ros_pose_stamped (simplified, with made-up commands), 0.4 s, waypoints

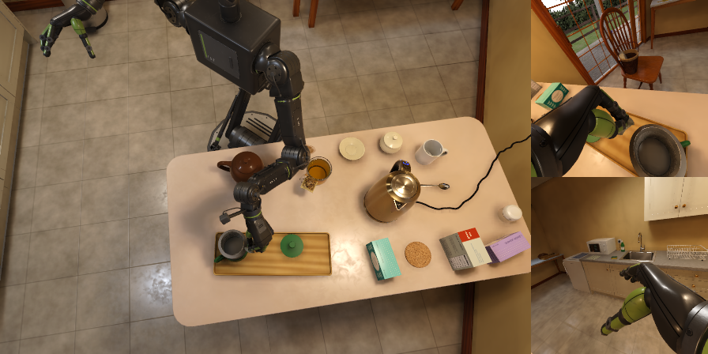R 436 -270 540, 65 41 -63, 71 -64 31, 96, tips 15 -12 123, 21 106 124, 4 106 125, -13 107 122, -28 104 102. L 535 455 174, 37 -4 -93, -19 -98 -3, 0, tips 16 -39 124, 24 -46 124, 6 -51 126, -10 -43 56, -22 -42 51. Base. Camera 651 603 1335, -28 -21 -94, -59 81 -1
right_pose: {position: {x: 0.4364, y: -0.2700, z: 0.5399}, orientation: {x: -0.798, y: -0.424, z: -0.426, w: 0.033}}
right_gripper: {position: 0.0960}
right_thumb: {thumb_x: 0.0149, thumb_y: -0.0120, thumb_z: 0.1231}
right_index: {index_x: 0.0211, index_y: 0.1056, index_z: 0.1242}
right_middle: {middle_x: 0.0039, middle_y: 0.1063, middle_z: 0.1253}
right_ring: {ring_x: -0.0125, ring_y: 0.1067, ring_z: 0.1216}
right_little: {little_x: -0.0282, little_y: 0.1044, little_z: 0.1022}
left_pose: {position: {x: 0.5352, y: 0.4554, z: 0.1737}, orientation: {x: 0.978, y: -0.097, z: 0.187, w: 0.003}}
left_gripper: {position: 0.0000}
left_thumb: {thumb_x: 0.0158, thumb_y: -0.0385, thumb_z: 0.1241}
left_index: {index_x: 0.0238, index_y: -0.0461, index_z: 0.1243}
left_middle: {middle_x: 0.0065, middle_y: -0.0514, middle_z: 0.1261}
left_ring: {ring_x: -0.0100, ring_y: -0.0431, ring_z: 0.0559}
left_little: {little_x: -0.0218, little_y: -0.0418, little_z: 0.0507}
base: {forward: 0.0000, left: 0.0000, turn_left: 0.000}

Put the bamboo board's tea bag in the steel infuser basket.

right_pose: {position: {x: 0.4363, y: -0.2700, z: 0.5399}, orientation: {x: -0.798, y: -0.424, z: -0.427, w: 0.033}}
left_pose: {position: {x: 0.5525, y: 0.4090, z: 0.1886}, orientation: {x: 0.954, y: -0.240, z: 0.178, w: 0.029}}
left_thumb: {thumb_x: 0.0160, thumb_y: -0.0491, thumb_z: 0.1205}
left_index: {index_x: 0.0223, index_y: -0.0425, index_z: 0.1229}
left_middle: {middle_x: 0.0052, middle_y: -0.0439, middle_z: 0.1226}
left_ring: {ring_x: -0.0104, ring_y: -0.0428, ring_z: 0.0558}
left_little: {little_x: -0.0213, little_y: -0.0415, little_z: 0.0510}
base: {forward: -0.0001, left: 0.0001, turn_left: 0.000}
